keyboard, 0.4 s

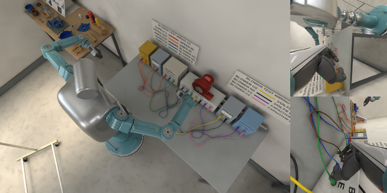R 184 1301 597, 44 79 42, -73 5 68, 20, tips 17 23 107, 17 73 108, 6 43 73. L -519 1218 986, 59 77 24, -37 0 93, 13, tips 17 -27 107, 17 -67 108, 6 -44 74. Base. Camera 1358, -10 91 41, 99 11 0

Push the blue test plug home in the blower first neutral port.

R> a49 r40 s51 i1 z2
